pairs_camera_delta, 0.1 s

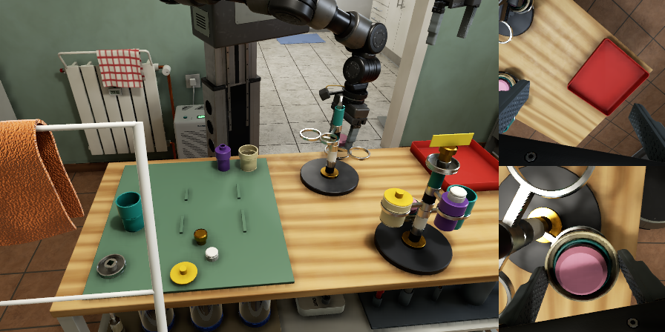R 267 -81 1052, -13 83 54, -33 -55 77, 77. L 493 -324 892, 0 81 58, 87 -29 40, 110. Base. Camera 647, 0 -81 -58

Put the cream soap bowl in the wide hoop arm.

R: position x=-1 y=+2 z=+0 rotation rx=-0.1 ry=-0.3 rz=+0.1 grip=-10 | L: position x=+0 y=+0 z=+0 | base forward=+0 left=+0 turn_left=+0.0
